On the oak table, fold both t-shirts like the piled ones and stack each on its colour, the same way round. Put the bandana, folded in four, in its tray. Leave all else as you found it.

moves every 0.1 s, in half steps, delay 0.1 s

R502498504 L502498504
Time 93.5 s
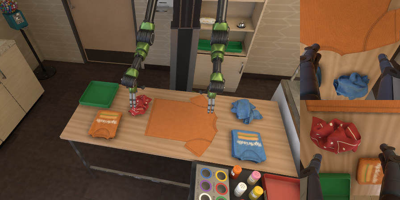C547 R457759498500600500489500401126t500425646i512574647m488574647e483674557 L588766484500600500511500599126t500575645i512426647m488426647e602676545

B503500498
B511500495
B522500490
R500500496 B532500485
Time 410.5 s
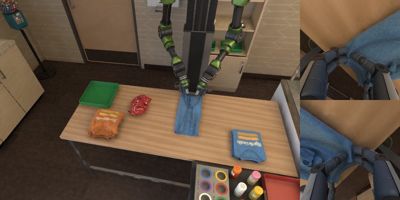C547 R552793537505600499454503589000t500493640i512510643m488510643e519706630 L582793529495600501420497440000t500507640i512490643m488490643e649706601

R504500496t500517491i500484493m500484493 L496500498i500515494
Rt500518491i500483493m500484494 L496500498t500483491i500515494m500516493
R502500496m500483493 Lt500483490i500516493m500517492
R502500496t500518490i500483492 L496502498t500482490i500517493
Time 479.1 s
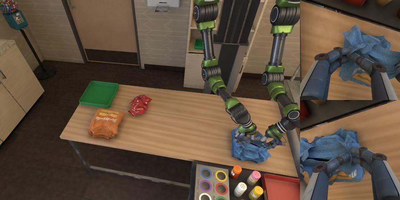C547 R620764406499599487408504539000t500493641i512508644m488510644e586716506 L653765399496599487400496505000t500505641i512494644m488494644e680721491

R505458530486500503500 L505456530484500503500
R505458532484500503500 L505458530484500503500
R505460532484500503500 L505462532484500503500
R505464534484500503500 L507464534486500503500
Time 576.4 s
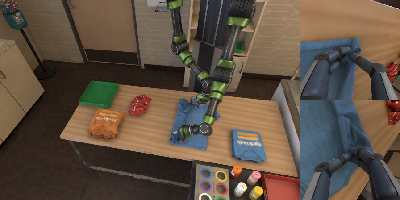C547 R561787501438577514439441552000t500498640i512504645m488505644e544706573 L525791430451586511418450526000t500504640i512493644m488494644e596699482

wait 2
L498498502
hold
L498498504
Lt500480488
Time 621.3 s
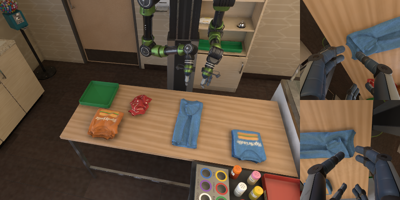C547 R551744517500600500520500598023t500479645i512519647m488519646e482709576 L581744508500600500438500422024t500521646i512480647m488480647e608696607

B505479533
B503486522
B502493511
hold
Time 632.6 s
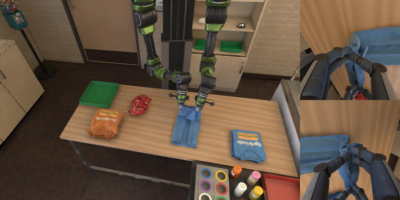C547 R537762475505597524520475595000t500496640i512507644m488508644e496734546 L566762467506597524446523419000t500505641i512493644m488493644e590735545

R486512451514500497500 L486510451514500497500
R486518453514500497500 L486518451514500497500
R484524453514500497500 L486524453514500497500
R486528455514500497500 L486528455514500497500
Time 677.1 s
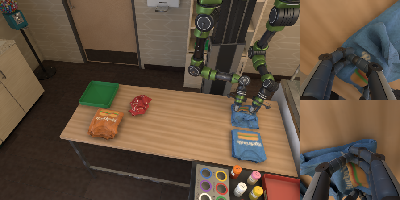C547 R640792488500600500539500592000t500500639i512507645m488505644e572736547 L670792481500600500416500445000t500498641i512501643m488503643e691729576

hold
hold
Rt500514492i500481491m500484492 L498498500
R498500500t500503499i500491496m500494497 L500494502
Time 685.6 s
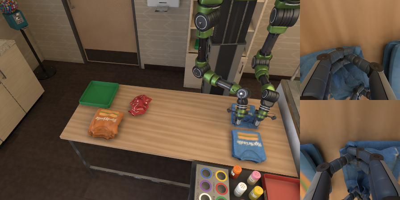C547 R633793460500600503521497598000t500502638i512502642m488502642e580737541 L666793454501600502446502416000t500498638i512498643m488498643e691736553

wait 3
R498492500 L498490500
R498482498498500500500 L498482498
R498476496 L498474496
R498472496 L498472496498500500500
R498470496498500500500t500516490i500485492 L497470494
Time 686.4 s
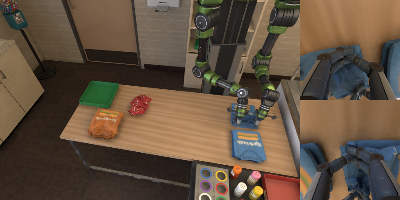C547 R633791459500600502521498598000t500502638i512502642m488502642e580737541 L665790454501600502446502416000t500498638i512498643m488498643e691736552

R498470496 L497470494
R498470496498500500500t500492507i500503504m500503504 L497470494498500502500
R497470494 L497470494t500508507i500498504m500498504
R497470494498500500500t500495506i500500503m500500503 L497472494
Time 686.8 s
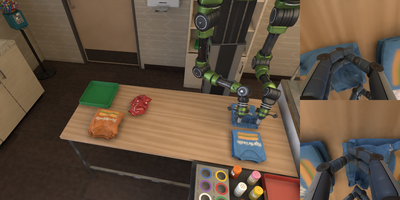C547 R633786459500600501521499598000t500499642i512504645m488504645e581737541 L665786453501600501446501416000t500498639i512498643m488498643e690736551

R497472494t500503499i500494498m500494498 L497470494498500500500t500506505
R498472496t500501500i500497499m500497499 L497474494t500494497i500508496m500508496
R500480498498500500500t500498501i500499499m500499499 L498482498t500497499i500505497m500506497
Ri500499499 Lt500503501i500501499m500501499
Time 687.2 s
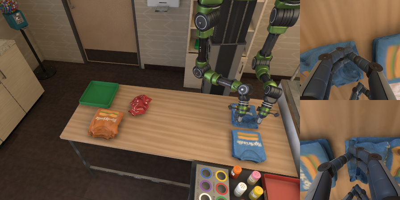C547 R632782457500600501521499598000t500499643i512504647m488504647e581737540 L665782451500600500446500416000t500501642i512497646m488497646e690736550

Lt500503502
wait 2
Lt500503501
Ri500499500m500499500 Li500501500
Rt500498501
hold
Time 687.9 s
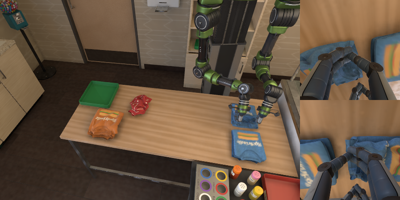C547 R632781457500600500521500598000t500498644i512504647m488504647e581737540 L665781451500600500446500416000t500502643i512497646m488496646e690736550

Rt500497501i500500499m500500499 Li500500499
Rt500496501i500501500m500501500 L500500502t500504501i500499500m500499500
R500500504t500496501 L500502504t500505501i500497500m500498500
Rt500489501i500508500m500508500 L498504504t500512502i500490501m500491501
R500502504i500506500m500507500 L498506504t500511503i500492501m500492501
R498502504t500489501i500509500m500509500 L498506504t500511502i500490501m500490501
R498502504t500497500i500503500m500503500 L498506504t500503501i500497500m500497500
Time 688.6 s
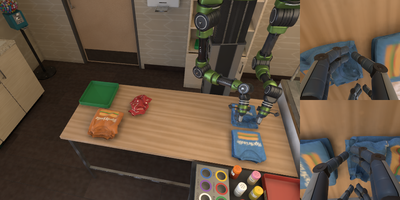C547 R633781458500600500521500598005t500488645i512510647m488510647e581737540 L665782452500600500446500416006t500512645i512489647m488489647e690736550

Rt500495500i500506500m500506500 L499506506t500505501i500495500m500494500
R500500504t500498500i500503500m500503500 Lt500501500i500499500m500498500
R500502504t500495500i500505500m500505500 L501504506t500505500i500495500m500495500
R501502506t500498500i500502500m500502500 L500506504t500501500i500499500m500499500
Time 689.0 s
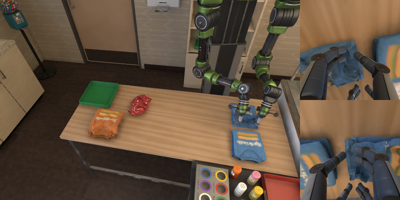C547 R632782458500600500521500598016t500483645i512516647m488516647e581737541 L665783452500600500446500416015t500517646i512485647m488484647e690736551

Rt500496501i500504500m500504500 L500506504t500505500i500495500m500495500
L498506504t500503500m500497499
R500500504 L498504504i500497499
hold
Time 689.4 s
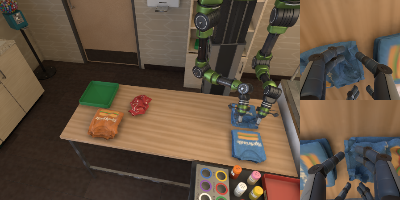C547 R633782458500600500521500598023t500479646i512519647m488519647e581737541 L665784453500600500446500416024t500521646i512480647m488480647e690736552

hold
hold
R503510508496500500500t500498500i500503500m500502500 L501510506t500501500i500499500m500499500
R503520516494500501500t500496500i500504500m500504500 L501520508m500498500
R506530520492500503500i500504500 L501526512502500498500
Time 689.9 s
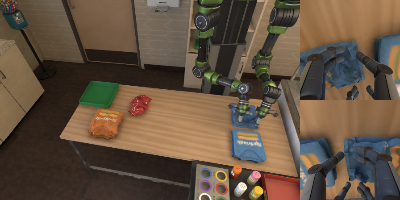C547 R633783459500600499521501598026t500478646i512521647m488521647e580737542 L665785453500600500446500416026t500522646i512479646m488479646e691736552

R506532520492500501500t500497500i500503500m500503500 L501528512
R505530516m500502500 L501526510i500499500
R503528512496500500500 L501524508
R501526508 L500522504
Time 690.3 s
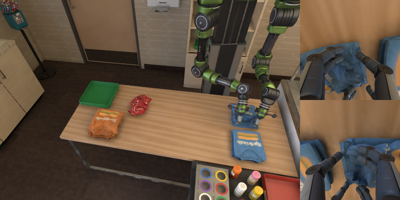C547 R634787461499600496521504598033t500474646i512525647m488524647e579737543 L665789454501600501446501416027t500523646i512479646m488478646e691736553

R501526506 L500518502
R500524504 L500516502
R500520504 L500514502
L500510502m500500501
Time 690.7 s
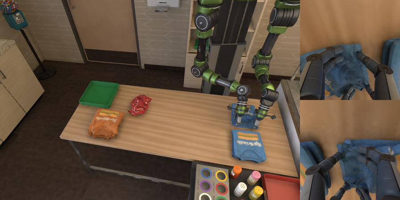C547 R634791462499600495521505598034t500474646i512525647m488524646e578737544 L665792454501600501446502416027t500523646i512478646m488479646e691736553

R498512502
Rm500502501 Lm500499501
Rm500503502
hold
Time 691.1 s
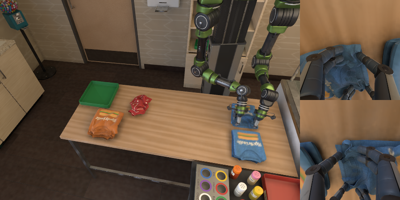C547 R634792462500600495521505598033t500474646i512524646m488523646e578737544 L665792455501600501445501416027t500523646i512478646m488479646e691736553

Ri500502501m500504502 Lm500498501
Rt500502499m500503501
R498510498t500507498i500497500m500498500 L500506500t500494498i500504499m500503500
R498510496t500513496i500492498m500493499 L498506498t500486495i500510497m500509497
R497510494t500521492i500484495m500485496 L496506496t500477490i500518494m500517494
R497510492t500527487i500477492m500478493 L495506492t500474486i500521491m500522491
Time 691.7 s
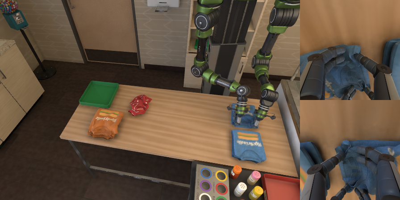C547 R634792462499600496521504598013t500487642i512517644m488517644e578737544 L665793454501600501445502416005t500509641i512487644m488486643e691736553

R497508490i500481493m500481494 L495504492t500481490i500517493m500518493
R497504490t500512495i500488497m500487497 L495500492t500488495i500512496m500513496
R497502492t500507498i500492498m500491498 L495498494t500489496m500512497
R495504494t500508498 L493500495t500487494i500513495m500513495
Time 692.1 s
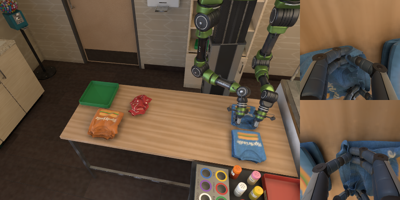C547 R634793460499600495521505598000t500496638i512508642m488509642e579737543 L664793453501600501446502416000t500503638i512492643m488492642e691736552

R495504492t500508498i500493498m500492498 L493500493t500485492i500515494m500515494
R495506492t500510496i500491497m500489497 L493502493i500515493m500516493
R495506490t500511495i500489496m500488496 L495502492t500484490i500516492m500517492
R497506492t500515492i500486494m500484494 L495502494t500483490i500517492m500517492
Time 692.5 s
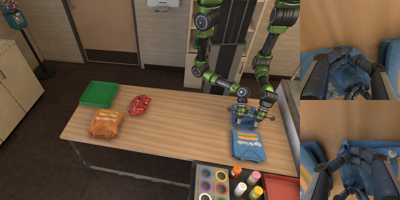C547 R633793459499600495521505598000t500497640i512507643m488509644e579737543 L663793452501600501446502416000t500503639i512493643m488493643e691736550

R497506492t500517490i500484493m500483492 L495502494
R497508492m500482492 L495502494
R495508492t500518489i500484492m500481491 Lt500482490m500517492
R495508492i500484492
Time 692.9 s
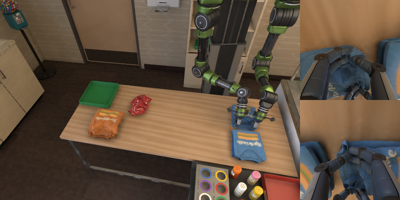C547 R633793458499600495521505598000t500497640i512506643m488508644e580737542 L663793451501600501446501416000t500503640i512494644m488493643e690736550

L498502498t500482489i500517491m500518491
Li500518491
Ri500484492 Lt500482489
R498508498 L498502500
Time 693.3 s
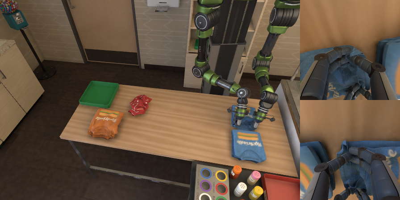C547 R633793457499600495521505598000t500497640i512506643m488508644e580737542 L663793451501600501446501416000t500502640i512493644m488493644e690736549

hold
Lm500519491
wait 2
R498498500 L500494502
R498488500 L500484502
R498480502502500500500 L500476504
R498474504 L500472504
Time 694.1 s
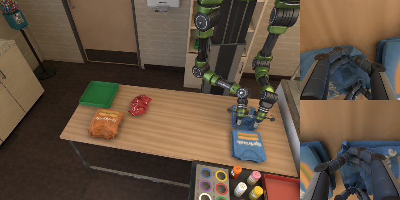C547 R633792457499600495521505598000t500497640i512505643m488508644e580737542 L663792451501600501445502416000t500502640i512494644m488493644e690736549

R499472506502500500500t500519488 L501470506
R499470506502500500500m500481491 L501470506t500481488
R499470506t500518489i500487493 L503468506
R498470504504500500500 L502470504
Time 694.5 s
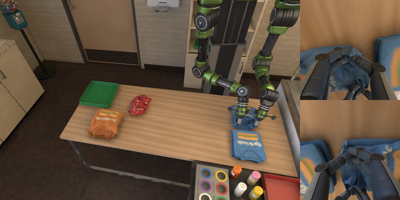C547 R633788458499600496521504598000t500498640i512503642m488508644e580737542 L663788451501600501446501416000t500502640i512494644m488493644e690736550

R500470502 L502470504498500502500
R500470504 L500470504
R500470504502500500500 L500470504
R499470506 L500470504
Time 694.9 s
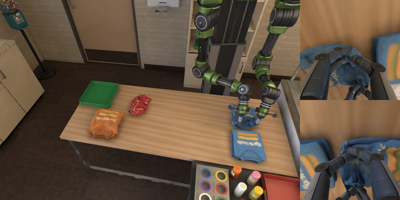C547 R633783458500600498521502598000t500498640i512502642m488508644e580737541 L663783452500600500446500416000t500502640i512494644m488493644e690736550

R498470504504500500500 L503470506
R498472504 L502472504
R500480504 L500480504
hold
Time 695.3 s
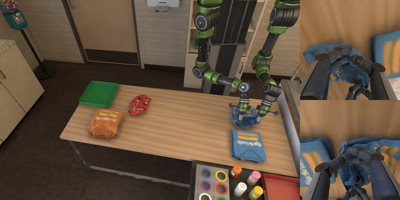C547 R633779459500600499521501598000t500498640i512502642m488508644e581737541 L663779452500600500446500416000t500502640i512494644m488493644e690736550

R500494502 L500494502
hold
L500498502
Li500518490
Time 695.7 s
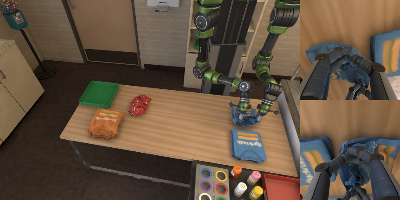C547 R633778459500600500521500598000t500498640i512502642m488508644e581737540 L664777452500600500446500416000t500502640i512494644m488493644e690736550

hold
hold
hold
hold
hold
hold
Lt500482489
hold
hold
hold
Lm500519490
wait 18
R500490500 L498490500
R498480498 L498480496
R497472494 L497474492
R497472490 L497472490
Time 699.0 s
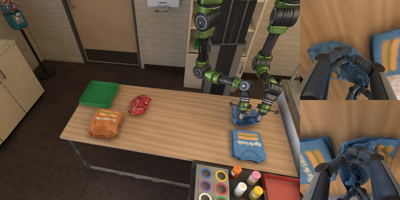C547 R633776458500600500521500598000t500498640i512502642m488508644e581737540 L663776452500600500446500416000t500501640i512494645m488493644e690736549

R497476486 L497476488
R497482486 L497480484
R494486482 L494486482
R494490480 L494490478
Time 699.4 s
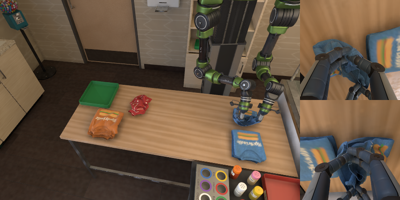C547 R632773456500600500521500598000t500498640i512502642m488508644e582736539 L663773450500600500446500416000t500501640i512494645m488493644e690736547

R494492474 L494492474
R493494470 L493492470
R491494465 L491494467
R489496461 L491494463
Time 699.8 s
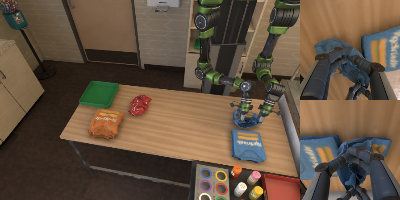C547 R631771451500600500521500598000t500498640i512502642m488508644e584736535 L662771445500600500446500416000t500501640i512494645m488493644e688737541

R488496459 L488496459
R488496459 L488496457
R490496457 L488496455498500500500
R490496455 L490496455
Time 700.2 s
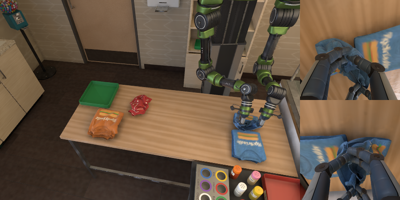C547 R630771444500600500521500598000t500498640i512502642m488508644e587735531 L660771438500600500446500416000t500501640i512494645m488493644e687737534

R488498455 L490496457
R490498457 L490498459
R488498459 L490498459
R490498461 L490500459
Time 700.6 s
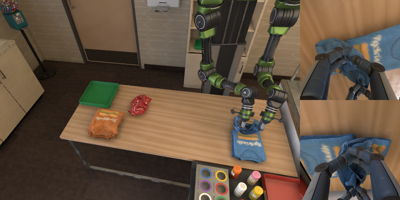C547 R628771438500600500521500598000t500498640i512502642m488508644e588735528 L659771432500600500446500416000t500501640i512494645m488493644e686736529

R490500459 L488500459
R490502459 L488502459
R490502459 L488502459
R488504459 L490504459
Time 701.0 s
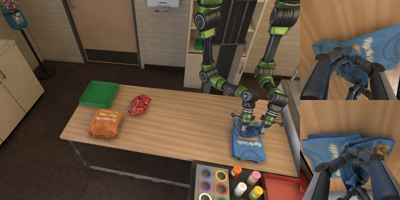C547 R626771430500600500521500598000t500498640i512502642m488508644e590733522 L657771424500600500446500416000t500501640i512494645m488493644e684735521

R488504459 L490504459
R490506461 L490504459
R490506461 L490506461
R490506461 L490506461
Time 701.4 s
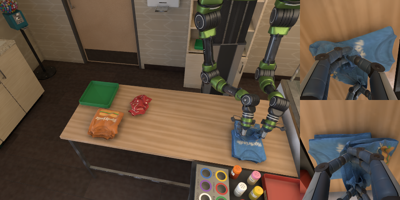C547 R625772424500600500521500598000t500498640i512502642m488508644e591732518 L656772418500600500446500416000t500501640i512494645m488493644e683734516

R491508463 L491506465
R491506465 L491506465
R491506467 L491506467
R491508469 L491508467
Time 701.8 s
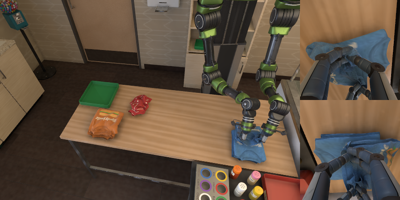C547 R624774418500600500521500598000t500498640i512502642m488508644e592731514 L654773412500600500446500416000t500501640i512494645m488493644e682732511

R491508469 L491508469
R491510469 L491510471
R491510471 L493510470
R493510470 L493510470
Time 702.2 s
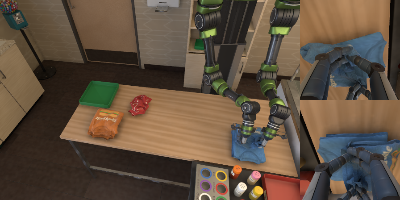C547 R622775413500600500521500598000t500498640i512502642m488508644e593729510 L653775407500600500446500416000t500501640i512494645m488493644e681730506

R494512474 L494512472
R494512474 L494510474
R494510476 L494510478
R494510480 L494510480
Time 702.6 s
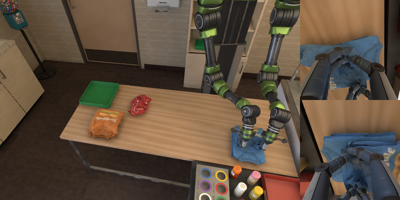C547 R621777408500600500521500598000t500498640i512502642m488508644e593727506 L652777402500600500446500416000t500501640i512494645m488493644e680728502

R494508482 L494508482
R495508484 L495508484
R495508486 L495508486
R497508488 L497508488
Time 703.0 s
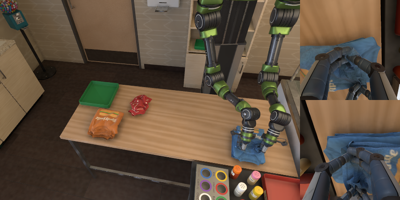C547 R621779405500600500521500598000t500498640i512502642m488508644e593726504 L651779399500600500446500416000t500501640i512494645m488493644e679727499

R497506490 L497506488
R497506492 L497506492
R497504494
hold
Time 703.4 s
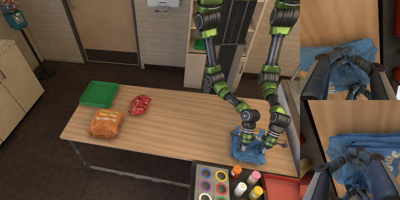C547 R620780403500600500521500598000t500498640i512502642m488508644e594725502 L651780397500600500446500416000t500501640i512494645m488493644e679726497

Rt500519489
hold
Ri500486493
Rt500519488m500480490
Rm500479490 L500498500
R498496496i500485492 L500494498
R497492488 L497490494
R496490482 L497490492
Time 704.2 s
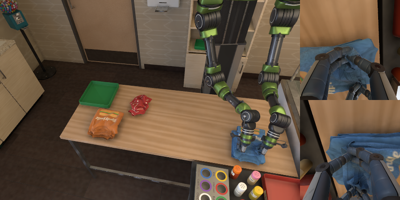C547 R620780403500600500521500598000t500499641i512502643m488508645e594725502 L651780397500600500446500416000t500501640i512494645m488493644e679726496

R494490482 L495490492
R495494484 L497494494
R495496484 L497496494
R497498486 L498498496
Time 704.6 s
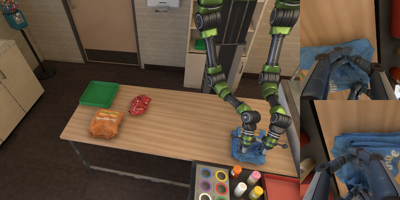C547 R619779400500600500521500598000t500499641i512502643m488508645e594724499 L650779395500600500446500416000t500501640i512494645m488493644e678725495

R497500488 L498500496
R497502488 L498504496
R497504490 L498504496
R497504492 L498504498
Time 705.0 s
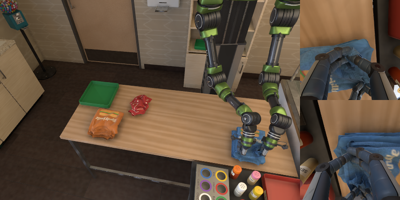C547 R619779398500600500521500598000t500499641i512502643m488508645e594722497 L650779394500600500446500416000t500501640i512494645m488493644e678724494

hold
hold
hold
hold
R498502502 L500502502
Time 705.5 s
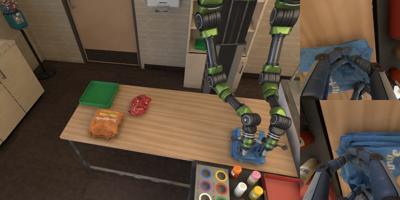C547 R619780396500600500521500598000t500498641i512502643m488508645e594722496 L650780394500600500446500416000t500501640i512494645m488493644e678724493

R500506502 L500504502
L500506502
R500506502 Lt500484491i500517491m500518492
Rt500513492i500491495m500484493 Lt500488494i500513493m500514494
